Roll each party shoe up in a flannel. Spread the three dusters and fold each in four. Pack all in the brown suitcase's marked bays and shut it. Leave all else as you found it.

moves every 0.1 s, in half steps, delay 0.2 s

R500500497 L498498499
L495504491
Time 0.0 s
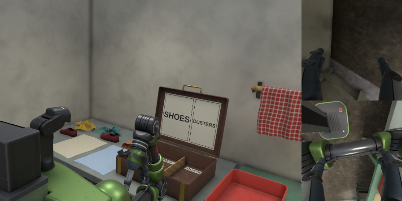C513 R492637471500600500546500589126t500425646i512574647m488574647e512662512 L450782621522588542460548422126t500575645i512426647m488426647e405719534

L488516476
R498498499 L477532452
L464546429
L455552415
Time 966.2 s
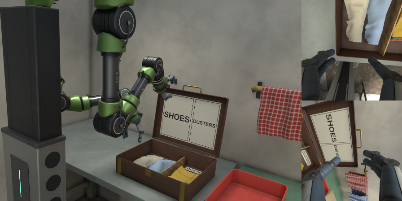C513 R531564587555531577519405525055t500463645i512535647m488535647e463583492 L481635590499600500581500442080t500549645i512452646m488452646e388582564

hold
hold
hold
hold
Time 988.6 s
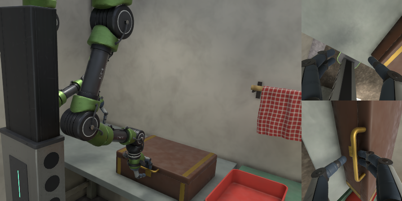C513 R502662548540573555543432559028t500478646i512523647m488523647e443575462 L425624621500600500598500481080t500549645i512452646m488452646e370582549

Ri500499500
Ri500499500m500499500
R498496499i500499500m500499500
R495490494i500498500
R490480487
R484470478m500499499
R482462474
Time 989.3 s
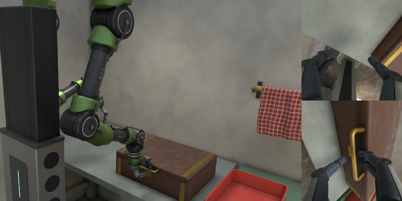C513 R501661548540573555543432559026t500478646i512521647m488522647e443575462 L426624622500600500598500481080t500549645i512452646m488452646e370582549

R484458472
R488456476
R494454478
R499452482
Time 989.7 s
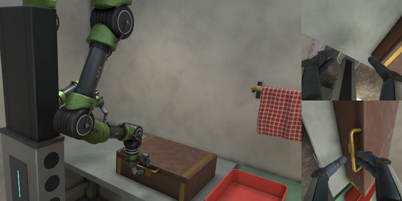C513 R499655544540573555543432559025t500478646i512520647m488520646e440572457 L425624621500600500598500481080t500549645i512452646m488452646e370582549

R501450483
R501450483
R501450483
R502452481
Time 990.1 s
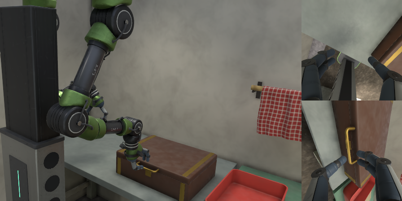C513 R498647541540573555543432559025t500478646i512520647m488520646e435569454 L425624622500600500598500481080t500549645i512452646m488452646e370582549

R502452481
R502452481
R501450483
R502450484
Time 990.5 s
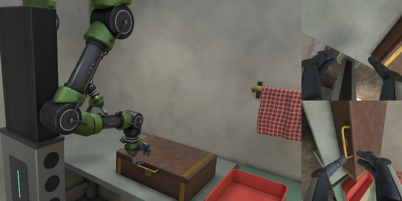C513 R499638537540573555543432559025t500478646i512520647m488520646e430566453 L425624621500600500598500481080t500549645i512452646m488452646e370582549

R502452481
R503452482
R502452481
R502456484
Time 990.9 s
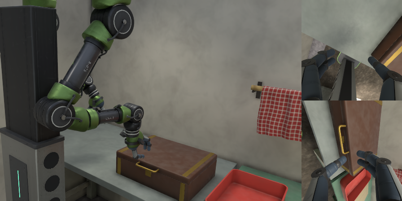C513 R499630534540573555543432559025t500478646i512520647m488520646e425564453 L425624621500600500598500481080t500549645i512452646m488452646e370582549

R500464487
R502474491
hold
hold
